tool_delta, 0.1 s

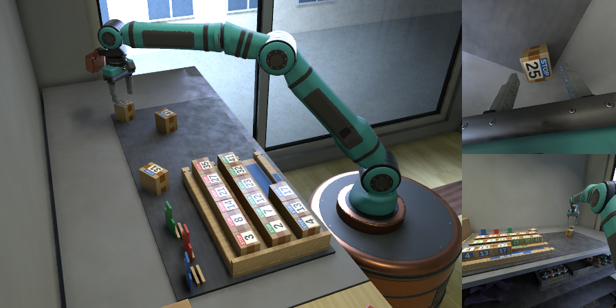R -388 742 1470, 1 100 0, -53 0 -85, 66. Camera 852, 0 56 83, 100 0 0

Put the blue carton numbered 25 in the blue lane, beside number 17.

R495498505500500500500
